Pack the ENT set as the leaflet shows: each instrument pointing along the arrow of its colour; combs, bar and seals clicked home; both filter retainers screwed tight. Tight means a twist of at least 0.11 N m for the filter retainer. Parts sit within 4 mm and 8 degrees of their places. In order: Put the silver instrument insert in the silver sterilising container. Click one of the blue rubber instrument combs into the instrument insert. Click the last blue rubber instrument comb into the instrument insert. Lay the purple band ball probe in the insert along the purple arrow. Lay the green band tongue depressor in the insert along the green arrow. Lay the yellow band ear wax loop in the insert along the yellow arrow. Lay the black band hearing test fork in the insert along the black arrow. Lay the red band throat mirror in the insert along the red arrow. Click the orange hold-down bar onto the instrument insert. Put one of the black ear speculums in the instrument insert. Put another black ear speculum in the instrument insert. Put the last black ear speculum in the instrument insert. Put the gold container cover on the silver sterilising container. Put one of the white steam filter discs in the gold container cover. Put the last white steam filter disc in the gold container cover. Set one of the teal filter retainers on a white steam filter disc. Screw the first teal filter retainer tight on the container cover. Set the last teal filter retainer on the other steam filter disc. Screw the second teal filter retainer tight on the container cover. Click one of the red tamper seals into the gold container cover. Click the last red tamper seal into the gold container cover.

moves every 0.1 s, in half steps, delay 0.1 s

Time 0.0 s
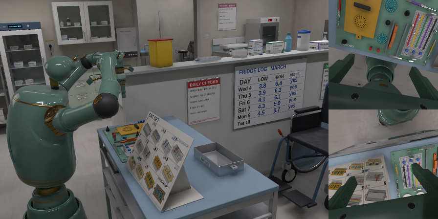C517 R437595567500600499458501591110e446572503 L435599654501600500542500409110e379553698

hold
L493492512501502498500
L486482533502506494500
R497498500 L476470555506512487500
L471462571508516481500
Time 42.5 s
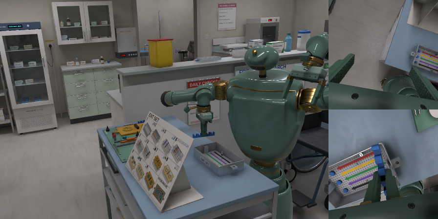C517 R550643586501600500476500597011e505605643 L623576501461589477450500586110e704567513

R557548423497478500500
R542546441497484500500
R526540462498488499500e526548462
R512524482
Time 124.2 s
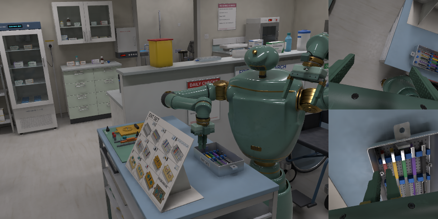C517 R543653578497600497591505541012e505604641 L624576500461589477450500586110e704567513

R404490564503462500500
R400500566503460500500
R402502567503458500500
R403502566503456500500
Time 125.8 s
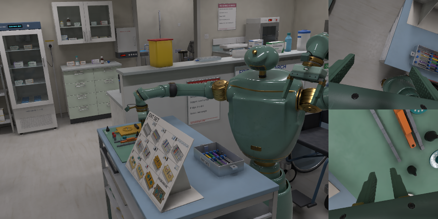C517 R465650631500600499487502599028e511603687 L623576501461589477450500586110e704567513

R411510556500470503500
R438526542502476501500
R466536524502484501500
R485526509500492503500
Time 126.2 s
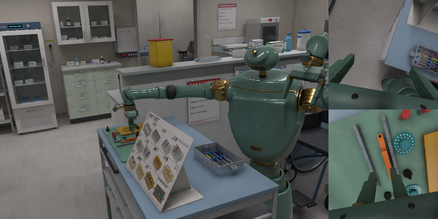C517 R447652643500600498465502594028e509605681 L623576501461589477450500586110e704567513

hold
R500500500
hold
R500502500
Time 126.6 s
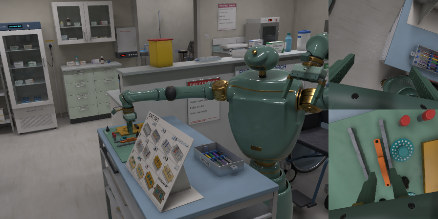C517 R445656644499600499461501592028e509606680 L623576501461589477450500586110e704567513

R500516497
R500532497
R501536498
R500530500
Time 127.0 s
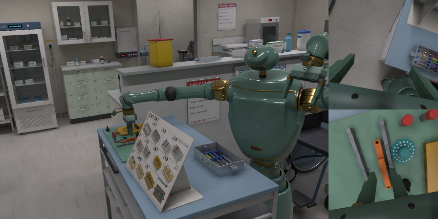C517 R445659643499600499461501592028e509607680 L623576501461589477450500586110e704567513

R502522501
R502514501
R500508500
R500502500
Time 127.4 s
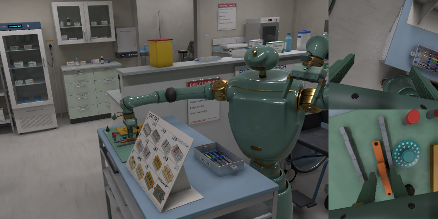C517 R445665643499600499462501592028e509609680 L623576501461589477450500586110e704567513

hold
R500498503500500500472
hold
R500498500
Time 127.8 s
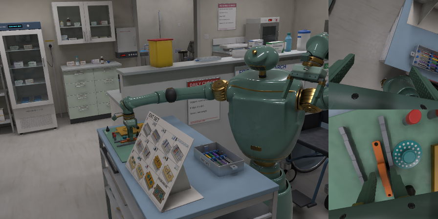C517 R445665643499600499461501592022e509609680 L623576501461589477450500586110e704567513

hold
hold
hold
R502484501
R502466501
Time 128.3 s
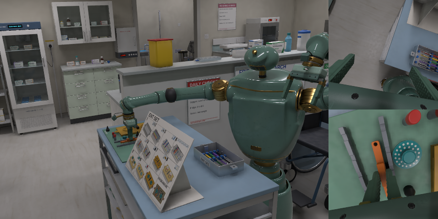C517 R445665643499600499461501592013e509609679 L623576501461589477450500586110e704567513

R500448500
R505438497
R530434478
R560438461
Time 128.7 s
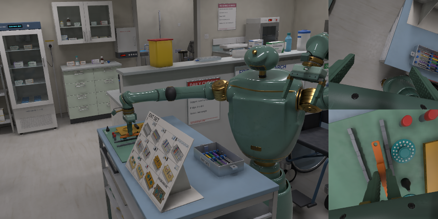C517 R445655643499600498461501592013e509606680 L623576501461589477450500586110e704567513

R587460447
R602486441
R612502438
R615504441
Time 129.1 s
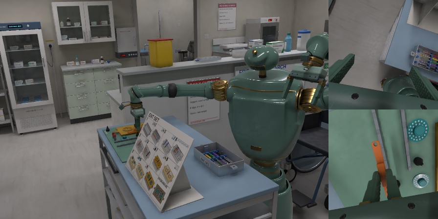C517 R461647633498600499461500592013e511603686 L623576501461589477450500586110e704567513

R617502448
R620504450
R620504453
R620504456
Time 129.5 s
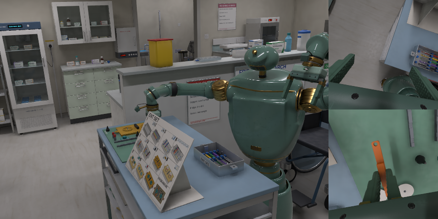C517 R485647622498600499461501592013e512602689 L623576501461589477450500586110e704567513

R622502457
R622504454e485508462
R620504450
R618502446
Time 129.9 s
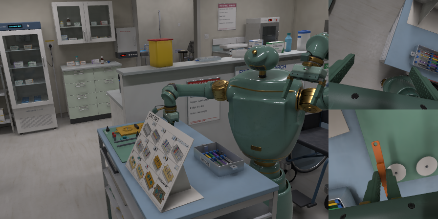C517 R510648612499600499462501592013e510604685 L623576501461589477450500586110e704567513

R616502439
R612502431
R606504423
R601504420
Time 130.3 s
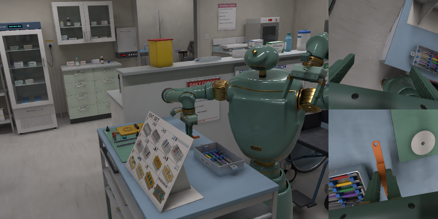C517 R533649600500600499462501592013e505607666 L623576501461589477450500586110e704567513

R595502417
R584504421
R563510438
R545514457
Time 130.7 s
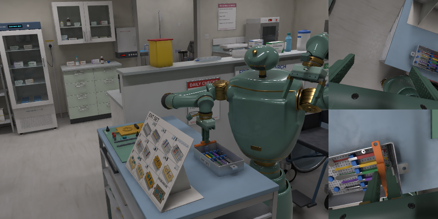C517 R552650584500600500461500592013e506608638 L623576501461589477450500586110e704567513

R523510478
hold
hold
hold
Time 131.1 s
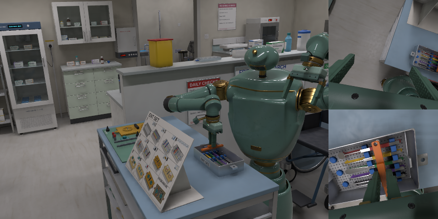C517 R558652578501600499462501592013e508609630 L623576501461589477450500586110e704567513

R502518501500498500500
R503534500
R502538501
R502530501
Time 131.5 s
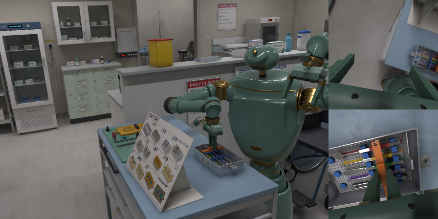C517 R558655578501600499461501592013e509612630 L623576501461589477450500586110e704567513

R500522503
R500514500
R500508500
hold
